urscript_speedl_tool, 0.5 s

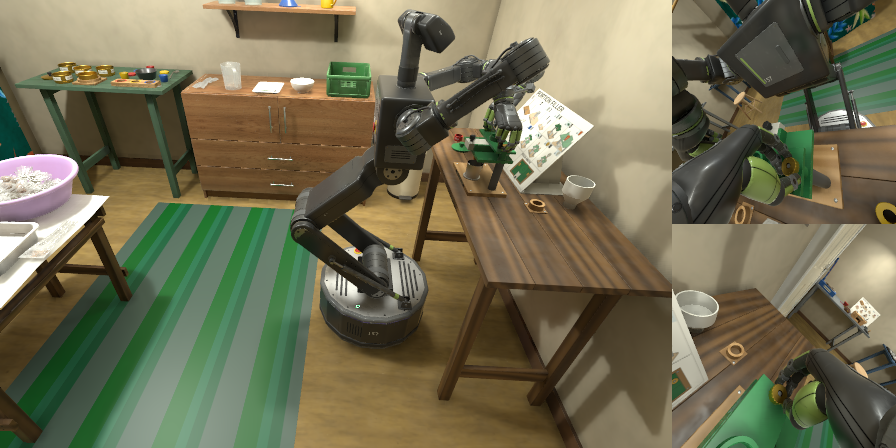R 585 495 1129, 0 100 -1, 14 -1 -99, 3, tips 3 40 120, 24 62 125, 5 55 122, -10 43 57, -22 41 51. L 604 492 1298, 1 100 -1, 86 0 51, 15, tips 23 -31 124, 24 -68 126, 5 -53 123, -10 -42 56, -22 -41 51. Base. Camera 1476, 2 60 80, 100 -3 0

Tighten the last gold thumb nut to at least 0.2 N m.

speedl(in_tool([0.000, -0.003, 0.000, 0.01, 0.01, -0.62]), a=5) # right
rq_move(190) # right
set_thumb([0.002, -0.043, 0.014]) # right
set_index([0.002, 0.018, 0.007]) # right
set_middle([0.001, 0.016, 0.008]) # right
set_ring([0.000, -0.004, 0.016]) # right
set_little([0.001, -0.003, 0.013]) # right
speedl(in_tool([0.004, 0.002, -0.001, -0.02, 0.00, -0.66]), a=5) # left
rq_move(141) # left
set_thumb([-0.008, 0.031, 0.003]) # left
set_index([0.000, -0.031, -0.001]) # left
set_middle([0.002, -0.050, 0.004]) # left
set_ring([0.000, 0.002, 0.014]) # left
set_little([0.001, 0.004, 0.008]) # left
set_base([0.001, 0.000, 0.002])
